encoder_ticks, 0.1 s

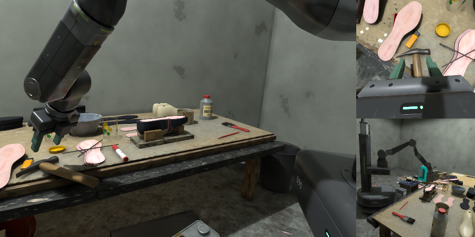R joints 7 71 61 -7 13 10, 802 -162 91, 55 -10 -83, -17 -99 0, 53. Torso joints 207. Camera 289 277 319, 26 -94 -24, -96 -27 3
2127,2861,2741,1964,2202,2156,53,207

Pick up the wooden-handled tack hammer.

2126,2871,2728,1954,2197,2168,53,207
